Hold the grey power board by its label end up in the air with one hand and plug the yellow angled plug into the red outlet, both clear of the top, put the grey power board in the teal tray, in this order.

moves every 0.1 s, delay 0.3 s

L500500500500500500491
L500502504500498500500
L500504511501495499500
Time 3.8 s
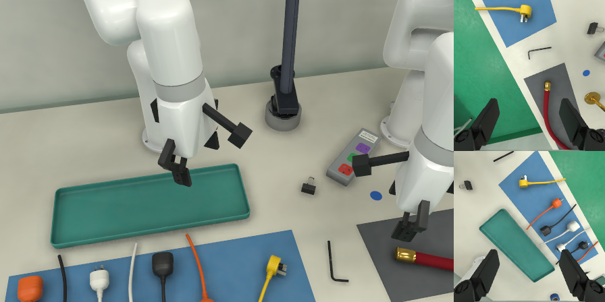C548 R488644371511599490454496411089e438578475 L573656352491599494523508597089e619573453

L499509523502490498500
L499514534502484497500
L499519547503478496500
L499522556503473495500
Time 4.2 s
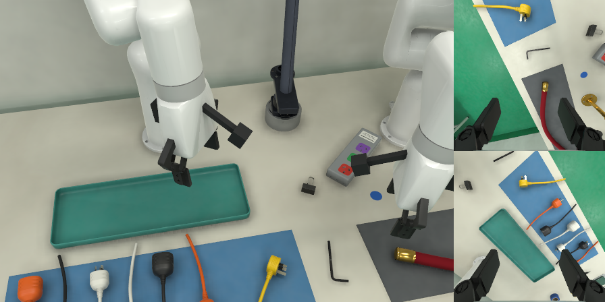C548 R488645371511599490454497411089e438578475 L573657356492600495517506598080e619573456

L499524561504472495500
L499526563504471495500
L500525562504470495500
L499525563504470495500
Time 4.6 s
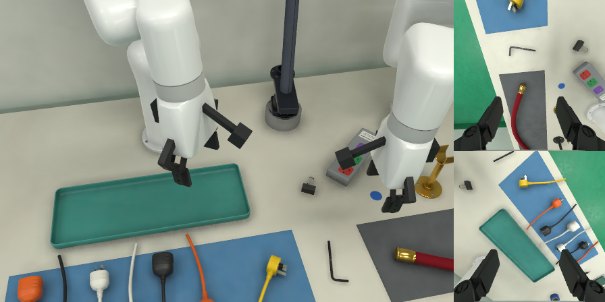C548 R488645371511599490454497411089e438578475 L573664374498600497487503599080e620573465

L499526561505471495500
L499527559505472495500
L500529552504476496500
L500532542503481497500
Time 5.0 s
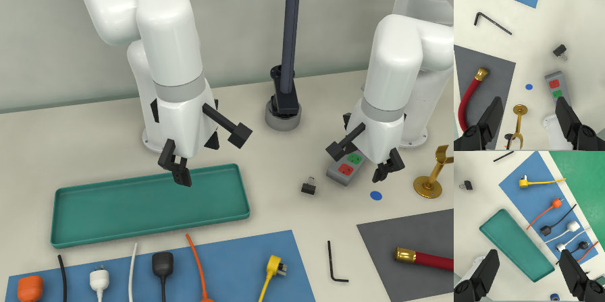C548 R488645371511599490454497411089e438578475 L573675399505600503449500586080e622576481

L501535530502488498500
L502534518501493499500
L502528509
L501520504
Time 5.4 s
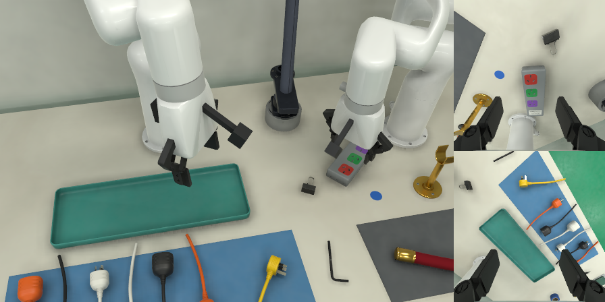C548 R488644371511599490454497411089e438578475 L573689420509599510424501565080e624579489

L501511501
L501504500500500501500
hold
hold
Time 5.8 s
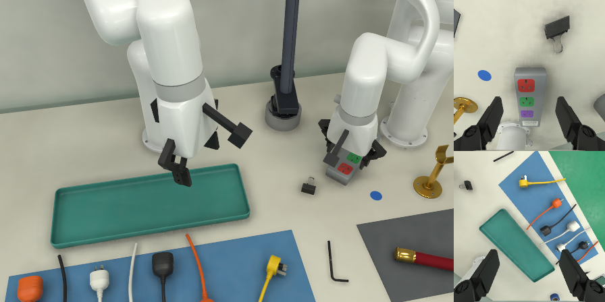C548 R488644371511599490454496411089e438578475 L573697422509599511422501563080e623577485

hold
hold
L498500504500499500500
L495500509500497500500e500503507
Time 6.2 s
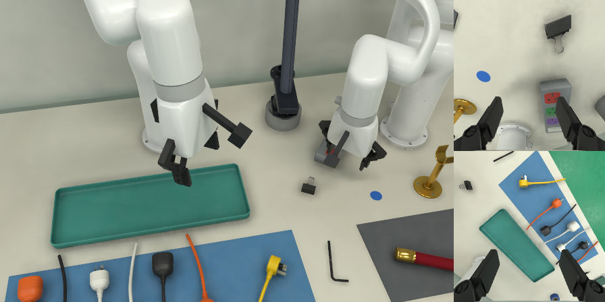C548 R488644371511599490454496411089e438578475 L573698422509599511422500563080e622577484

L492500518500494500500
L490501524500492500500
L489504528500492500500
L490508527500492500500
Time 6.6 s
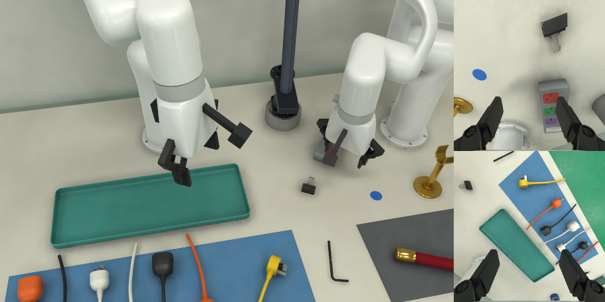C548 R488644371511599490454497411089e438578475 L572698425508599511420500561080e623577485

L493515521501493500500
L496521515501496500500
L500523509
L501522505
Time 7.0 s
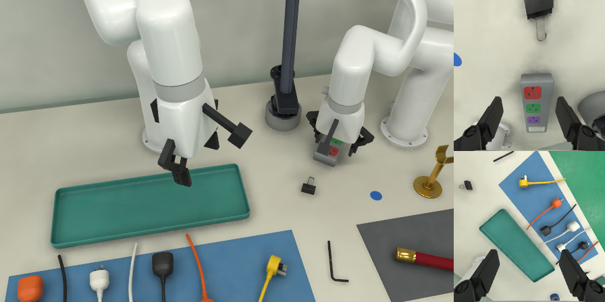C548 R488644371511599490454497411089e438578475 L568701436507599512414501550080e625578488

L501517502
L501511501499499501460
L500505500499500501460
L501502501500500500460
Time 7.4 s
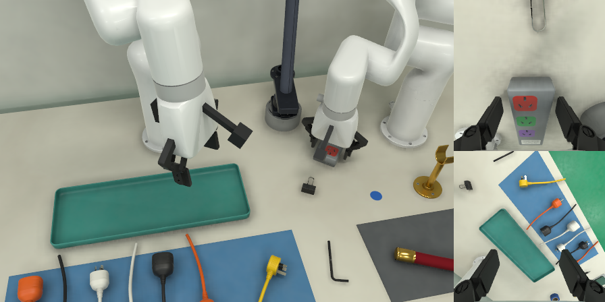C548 R488644371511599490454496411089e438578475 L568709438507599513413500549080e620575479

L499500500500500500460
L500500500500500500460
L500500499500500501460
L500500499500500501490
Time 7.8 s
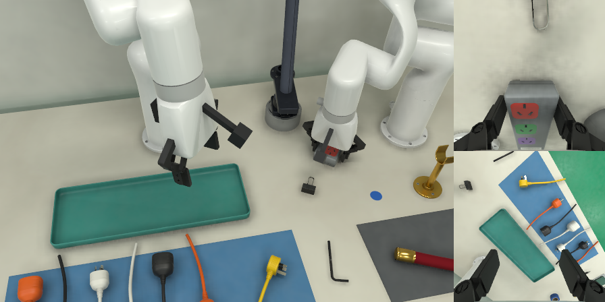C548 R488644371511599490454496411089e438578475 L568711439507599512413500549067e619575478

L500500500500500500490
L500500500500500500490
hold
hold
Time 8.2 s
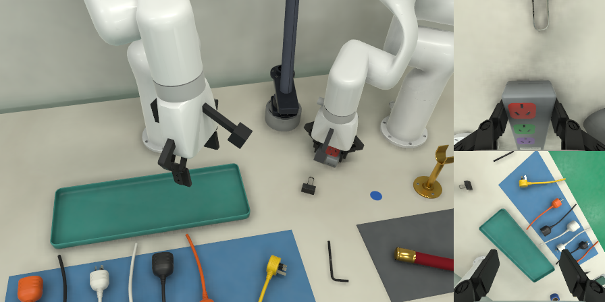C548 R488644371511599490454496411089e438578475 L568711438506599512413500549060e619575478

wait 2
R503501502500500499491 L499494497
R508503504499501498500 L498487494
R514506507498502496500 L495476487500499500500
R520508509497503495500 L495468481501498499500
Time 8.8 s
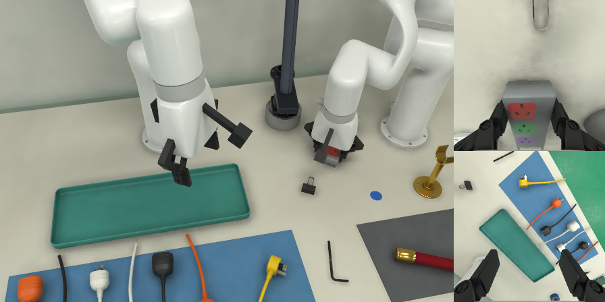C548 R488644371511599490454497411089e438578475 L568711439507599512413500549060e620575478

R525511512496503493500 L493463471501493500500
R529512514495503492500 L494465463501487499500
R530513515496503491500 L494472455501478499500
R531512515496504491500 L494478448500472499500
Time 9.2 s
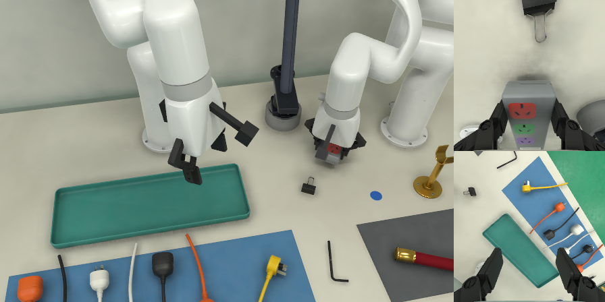C548 R494647374516598487452497413080e436580478 L566701433506599512412500547060e623578486

R531512515495504491500 L495485445500468500500
R531513516495504491500 L494487442500466500500
R530513514495504491500 L495488442500465500500
R530513514496504491500 L494488441499465500500
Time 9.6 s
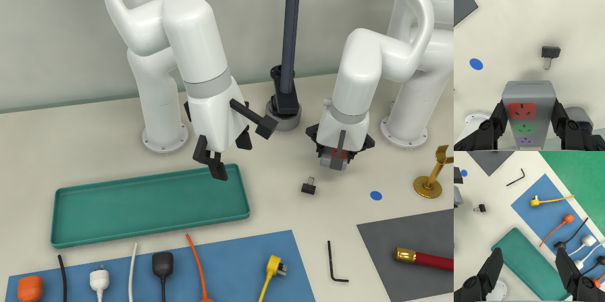C548 R506652380526595481447498415080e433582481 L564690414502599514402500517060e616575478

R527513512496503492500 L494488441499465500500
R523514508497502493500 L494489442500465500500
R518516503498501496500 L495488443500466500500
R514516500498501498500 L495489448500469500500
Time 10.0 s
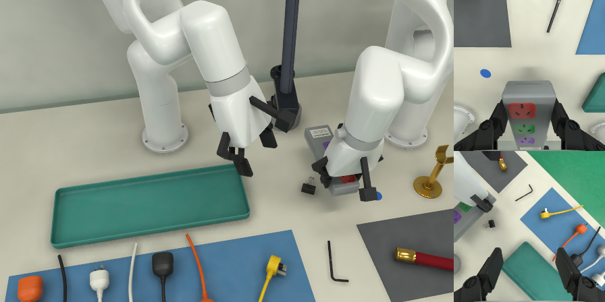C548 R518657386536590473442499419080e432583482 L562686391495599513405500469060e614573460

R510515497 L496491456500474500500
R507513496 L497494467500480500500
R504510496 L498496480500488500500
R503506498500500499500 L498497490500494501500
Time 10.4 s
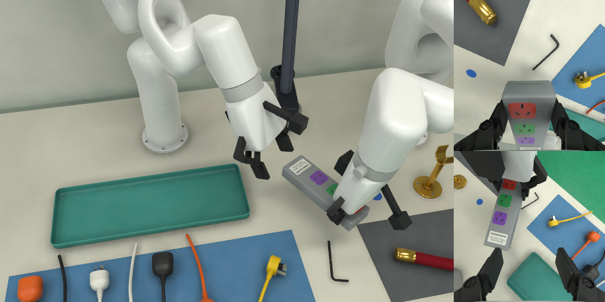C548 R525663387539587470440499420080e435580477 L560681369490599509429500430060e617575443

R501503499
L499499499
hold
hold
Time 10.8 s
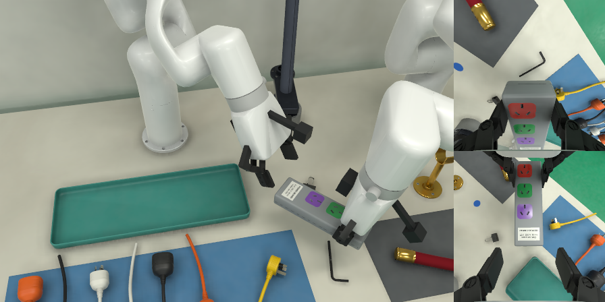C548 R527666386540587470440500420080e437578474 L559680362489599508440500420060e617576439

hold
R501502499
R503505498
R505509496500499500500
R506511494
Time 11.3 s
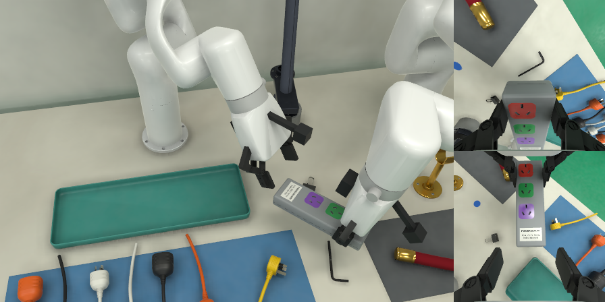C548 R527667386540587470440500420080e438578473 L559680362489599508441500420060e618576439

R507516493
R509519492499499500500
R509518492
R507515493
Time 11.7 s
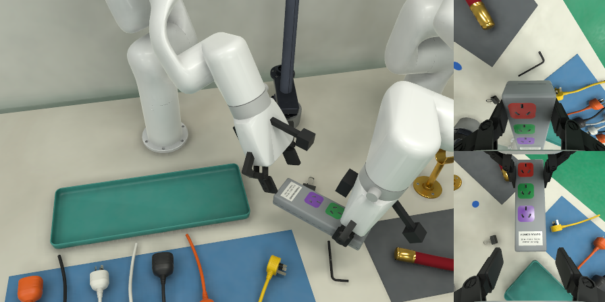C548 R528670384540587470441500419080e440576470 L559680362489599508441500420060e618576439

R505510495
R503508498500499500460
R502503498500500499460
R501501499500500500460
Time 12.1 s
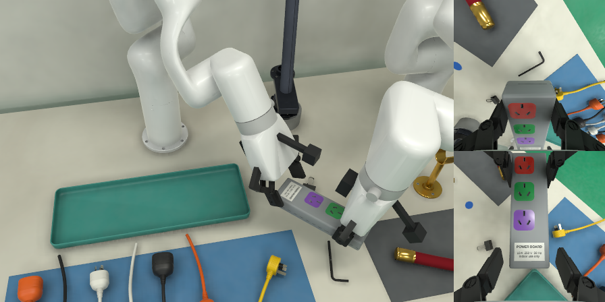C548 R532677381541586470442499419080e448574461 L559680362489599508440500420060e618576439

hold
R500500500500500500460
R500500500500500500460
R500500501500500500460
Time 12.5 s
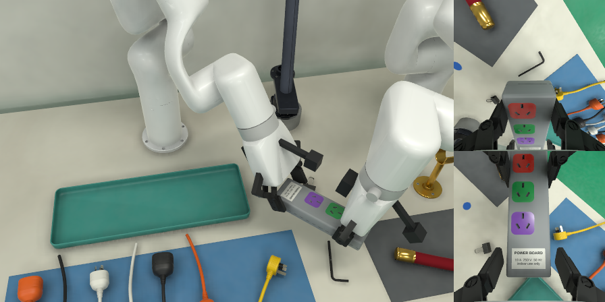C548 R533679380541586471442500419073e450573458 L559680362489599508441500420060e618576439

R500500500500500500490
R500500500500500500490
R500500500500500500490
hold
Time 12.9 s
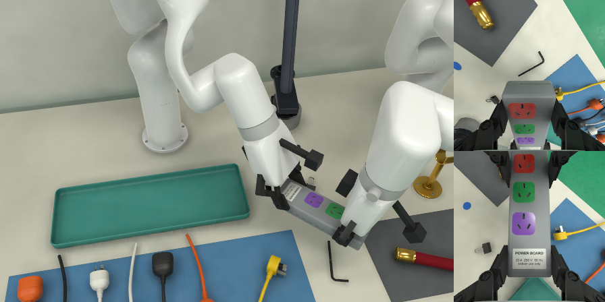C548 R533679380541586471442500419060e450573458 L559680362489599508441500420060e618576439

hold
L500500500500500500516
hold
hold
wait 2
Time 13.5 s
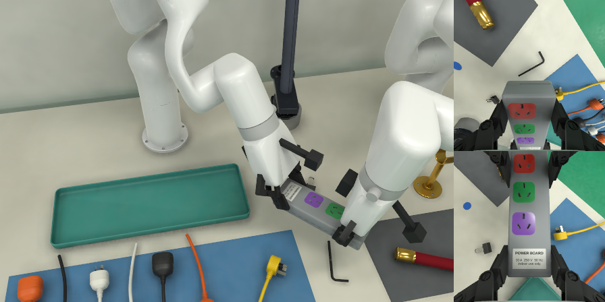C548 R533679380541586470442500419059e450573458 L559680362489599508441500420060e617576439

hold
L501498500
L501493500
R498499499 L501486499500501500500
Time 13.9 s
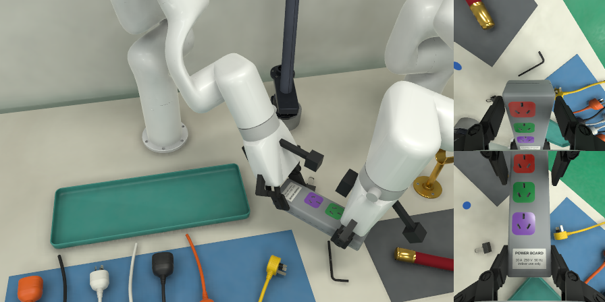C548 R533679380541587471442500419059e450573458 L559680362489599508441500420076e618576439

R495499499 L501479499500504499500
R486500498500499500500 L499478499499509498500
R476500496500497500500 L495480501499516497500
R462499492500496500500 L490487504498524495471
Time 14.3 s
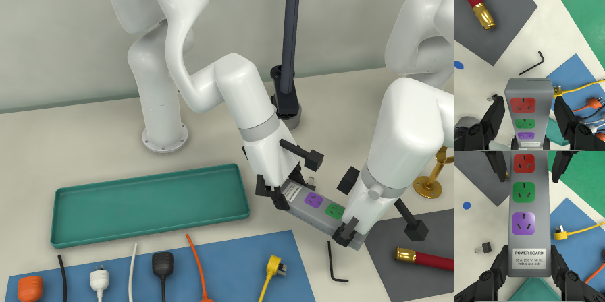C548 R532679380541587471442500419059e449573458 L559676361489599508440500420076e617575442

R452498491500496499500 L487495505498531493500
R444499489500496499500 L484501506498536492500
R441500489500495500500 L483504506498539492500
R439500488500495500500 L481504507497540492500e497505487
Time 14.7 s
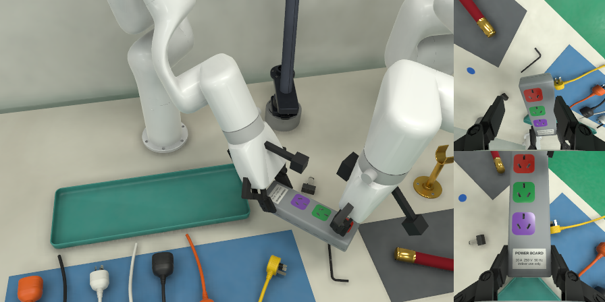C548 R521679378542587472446499416059e440575462 L557669362496600507422501438076e616576441

R438500488500495500500 L481504507496540492500
R439500488500495500500 L482505507496539492500
R439498488500495500500 L482504506497539492500
R439498488501495500500 L482504506497539491500
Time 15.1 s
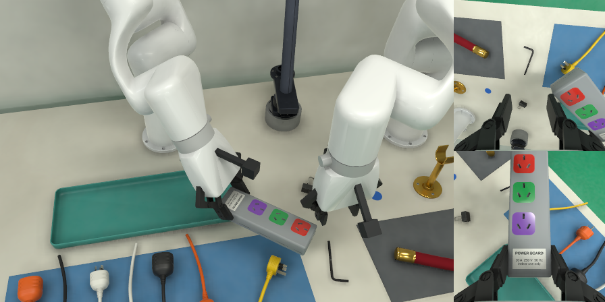C548 R498679374544586476452500412059e429580471 L550671365510599502401510487047e615577436

R440499488500496500500 L481504506496539492500
R444499488500496501500e495502498 L480505508496540492500
R453500491500496501500 L482505507497539492500
R465499492 L481504506497539492500
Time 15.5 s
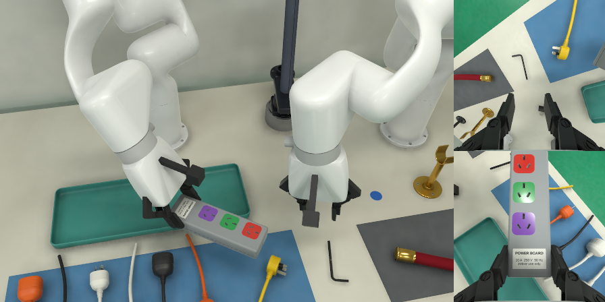C548 R474679369546586479459500409059e426583475 L543672367519598490411522539047e612579434

R479499496 L481504506497539492500
R489499497500499500500 L480505507496540492500
L480504507496540492500e500500499
L481504506496539492500
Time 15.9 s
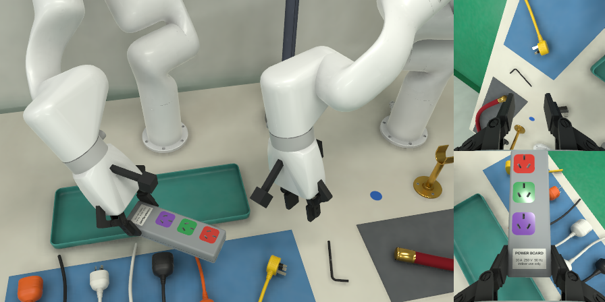C548 R458679366547586481463500407059e425583474 L536674369520595476441531575047e611579433

L482505505497537492500
L483510502497533493500
L487517498498527495500
R500499500 L492526492499519497500
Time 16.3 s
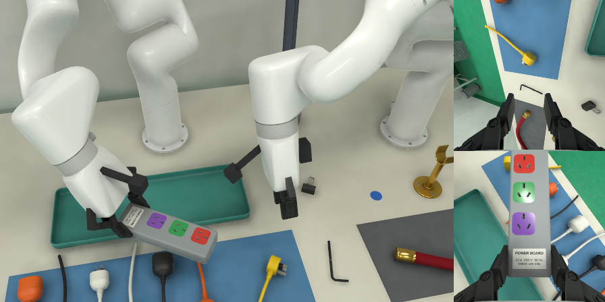C548 R455679365546587482464500407059e425583473 L527676372513591461500540592047e610579433

L496533486499512498500
L499536482
L501535482
L501529485500500501500
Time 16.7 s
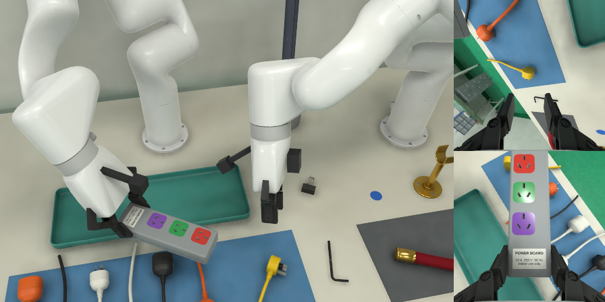C548 R455679365546587482464500407059e425583473 L522684371504590456534540585047e609583426

L501521489
L501512493
L500505498
hold
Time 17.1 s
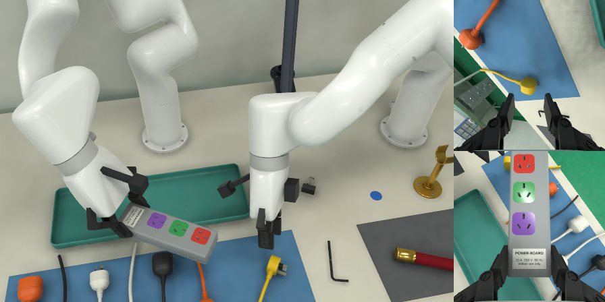C548 R455679365546587482464500407059e425583473 L522696365504590456536540584047e607588419

hold
hold
L500502499
L500505498
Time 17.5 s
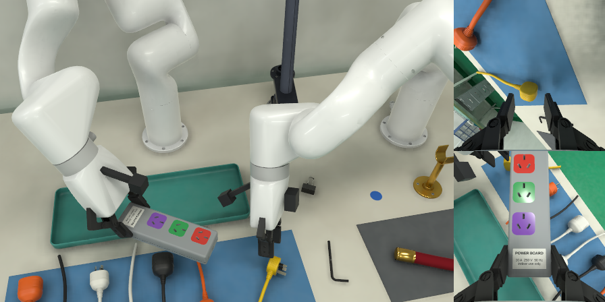C548 R455679365546587482464500407059e425583473 L522699363503589455536541584047e606589417

L501510495
L501513493
L501515492
L500514493
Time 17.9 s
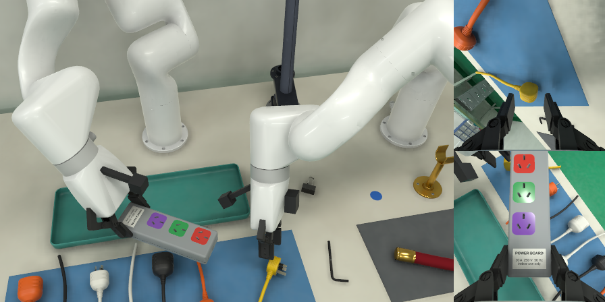C548 R455679365546587482464500407059e425583473 L523700362503589455536540584047e606590416

L501511495
L500507497500500500460
L500504498499500500460
L500501498499500500460
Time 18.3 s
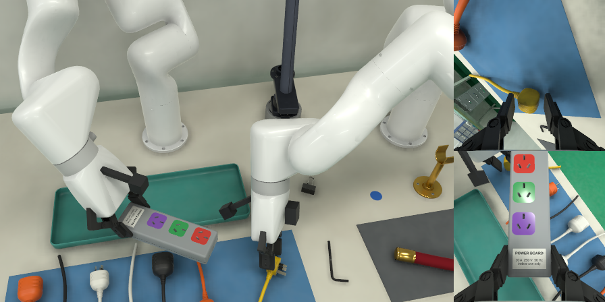C548 R455679365546587482464500407059e425583473 L523705359504589455536540584047e604593413

L500500500500500500460
L500500501500500500462
L500500500
hold
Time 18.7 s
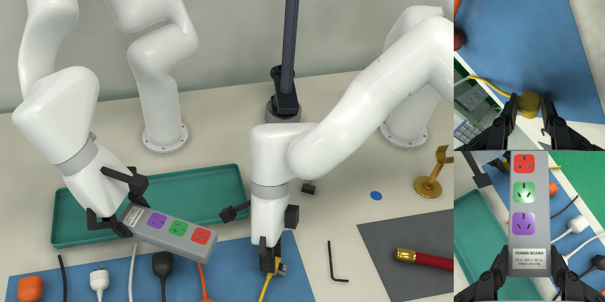C548 R455679365546587482464500407059e425583473 L523707359504589455536541584037e604594412

hold
hold
hold
R503499501501501499500 L500494499
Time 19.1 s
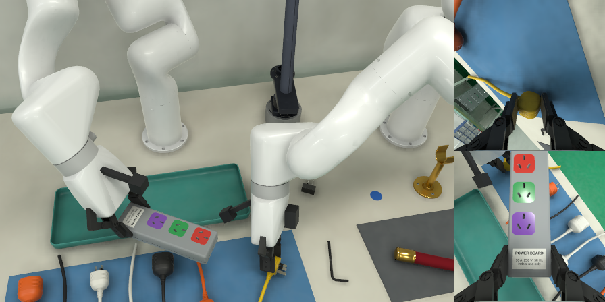C548 R455679365546587482464500407059e425583473 L523707359504589455536541584036e604594412

R507498502503503498500 L499486498
R514496504505505497500 L497472496500499501500e508491507
R517495505507507496500 L496463495500498502500
R520494505509508495500 L496455494500494505500
R517493506510509494500 L496453496500490509500
R513492507511509493500 L496455496499484515500
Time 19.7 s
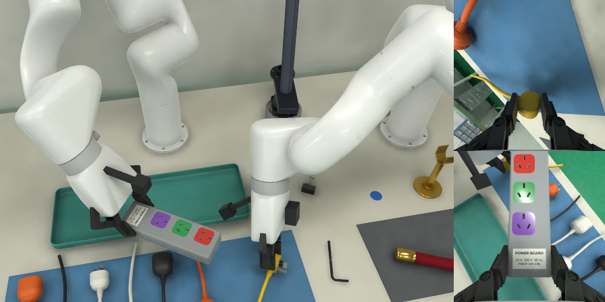C548 R458678366547586483460504408059e426582473 L523702358503589455535541584036e605592413

R507492507511510493500 L496458496498480520500
R504492507511510493500 L495461497498477523500
R505493508511510493500 L496462496498475524500
R510492508511510493500 L495462496499474525500
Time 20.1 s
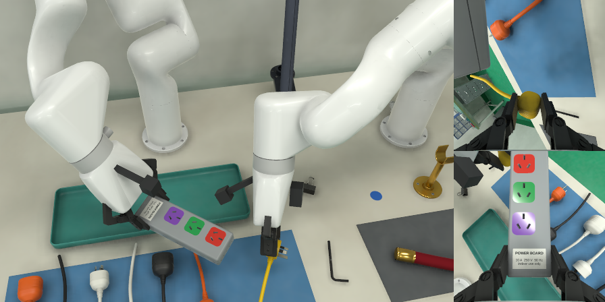C548 R465675369553584490449522417059e427582473 L521682356497589454514546588036e611584424

R518492509511510493500 L496463495499474525500
R529492509511510493500 L496462495498474525500
R538493509511510493500 L496464496498475525500
R544493509510508494500 L496467495498476524500
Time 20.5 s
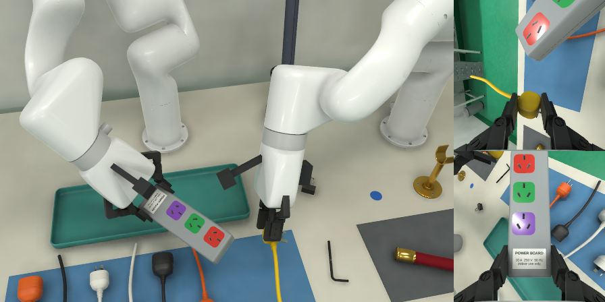C548 R468672372559581495440539430059e428582474 L519666355485584448468545583036e613578435

R546494508508507495500 L497471494498477522500
R542495505505505496500 L497483493498481518500
R537498504503503497500 L498496492498486514500
R525499502501502499500 L499511491499492508500
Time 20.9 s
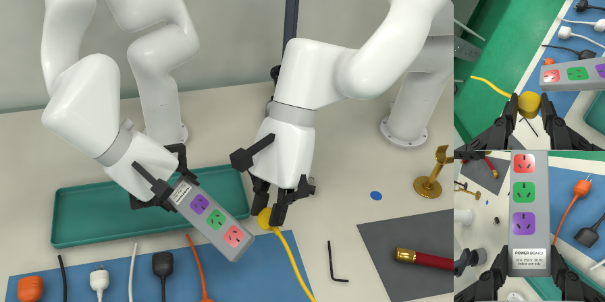C548 R481670375564577498436552443059e428581473 L518654353477577440432532567036e613576442

R516500502 L499517491499496504500
R507499500 L499518493
R503499500 L500513495
L500506498
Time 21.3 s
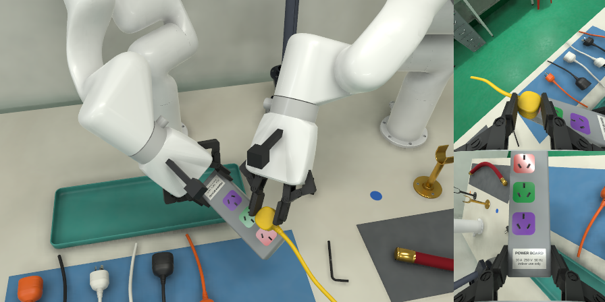C548 R496669377566575499435557450059e428581471 L517651350475571434415517550036e613576442

hold
hold
hold
L500502501
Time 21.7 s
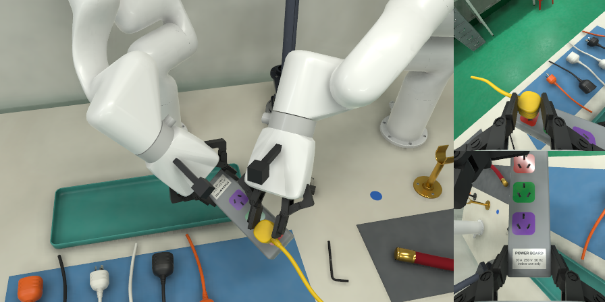C548 R498669377566575499435557450059e428581470 L517657348476570433414517549036e612577437

L501503501500499500500
L501505502
L502504502
L501504502
L501502501
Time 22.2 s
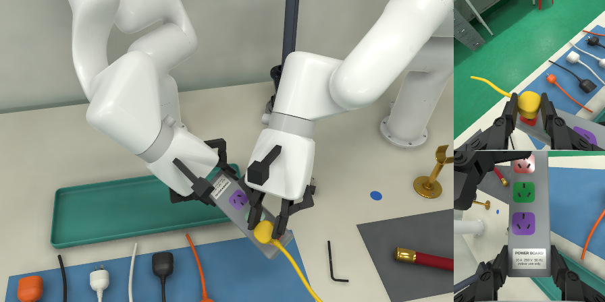C548 R498669377566575499435557450059e428581471 L517657348476571433414517548036e612577437

L501501501
L501502501
L501502501
L501502501
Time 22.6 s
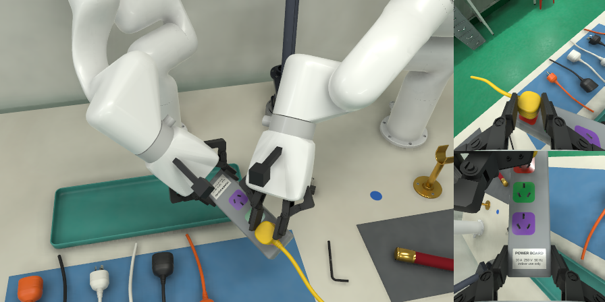C548 R498669377566575499435557450059e428581471 L517659349476570433414517548036e612577437

hold
hold
hold
L502502501501499500500
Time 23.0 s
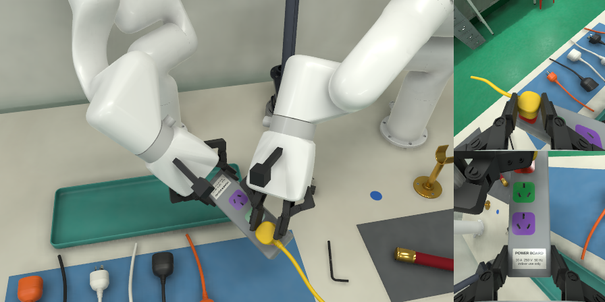C548 R498669377566575499435557450059e428581471 L518660349476571433414517548036e612577437

L503505502502498501500
L504505501504497503500
L503504500504497503500
L501502501500501499500
L500503503495505495500
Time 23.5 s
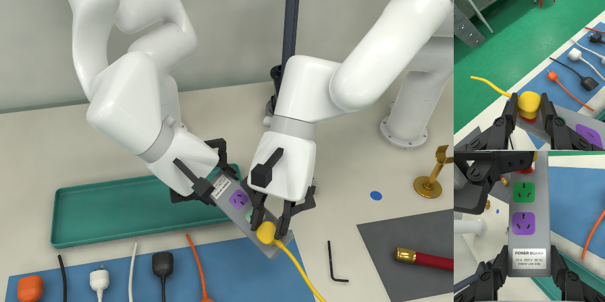C548 R498669378566575500435557450059e429580470 L518661350477571434413515547036e612577437

L500502502498501498500
L502502499504496503500
L501501499502498501500
L500502502496504497500
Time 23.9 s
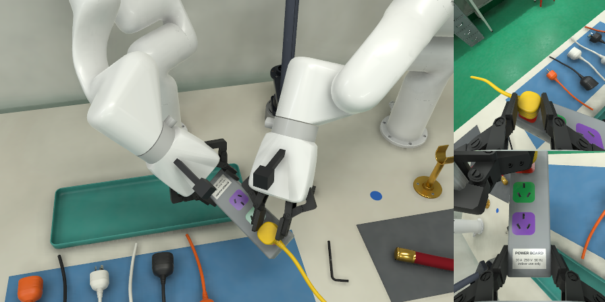C548 R498669378566575500435557450059e429580470 L518661350476570433414517549036e612577438

L500502502497503497500
L501501500501499501500
L501500499503498502500
hold
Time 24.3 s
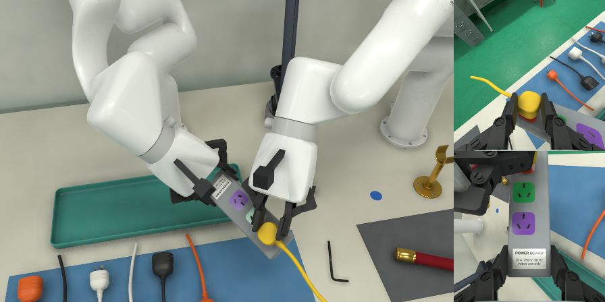C548 R498669377566575500435557450059e429580470 L519661350476570433414517548036e612577438

hold
hold
L499499499499501499500
L498497499499501499514
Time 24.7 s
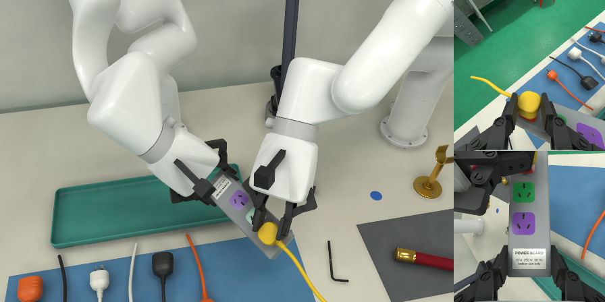C548 R498669377566575500435557450059e429580470 L519661350476571434413514547036e612577438

L498497499499501499500
hold
hold
hold
